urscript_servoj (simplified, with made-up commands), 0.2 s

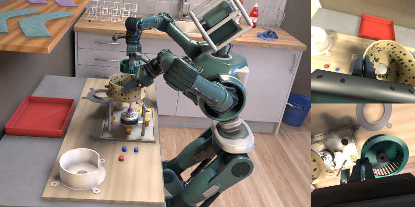R joints 121 46 -100 109 -65 96 -118, 402 -183 224, -1 0 -100, 0 -100 0, 9. L joints 129 39 -104 136 -108 80 -83, 418 108 239, 73 -3 -68, -4 -100 0, 7. Torso joints 304. Base. Camera 390 1325 800, -7 -89 -45, -99 3 9
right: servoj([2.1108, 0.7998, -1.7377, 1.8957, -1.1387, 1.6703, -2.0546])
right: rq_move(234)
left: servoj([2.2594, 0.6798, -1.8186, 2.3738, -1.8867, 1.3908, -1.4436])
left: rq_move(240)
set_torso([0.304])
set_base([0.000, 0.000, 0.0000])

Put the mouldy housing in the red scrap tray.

right: servoj([2.1133, 0.7988, -1.7366, 1.8953, -1.1369, 1.6730, -2.0535])
right: rq_move(255)
left: servoj([2.2331, 0.6539, -1.8586, 2.2052, -1.9179, 1.3232, -1.5553])
left: rq_move(255)
set_base([0.000, 0.000, -0.0004])
